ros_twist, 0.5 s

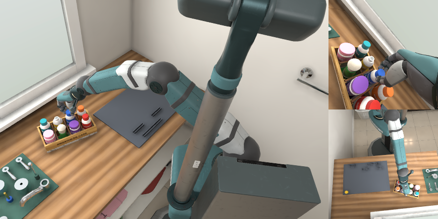R 317 668 110, 0 0 -100, 38 92 0, 18, tips 14 30 124, 25 62 125, 7 63 124. Base. Camera -402 282 1013, 67 -3 -75, 8 -99 11

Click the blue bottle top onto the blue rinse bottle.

twist: {linear: {x: 0.000, y: 0.000, z: 0.016}, angular: {x: 0.00, y: 0.00, z: 0.00}}
gripper: {position: 0.003}
thumb: {thumb_x: 0.000, thumb_y: 0.000, thumb_z: 0.000}
index: {index_x: 0.000, index_y: 0.000, index_z: 0.000}
middle: {middle_x: 0.000, middle_y: 0.000, middle_z: 0.000}
cmd_vel: {linear: {x: 0.000, y: 0.000}, angular: {z: 0.000}}
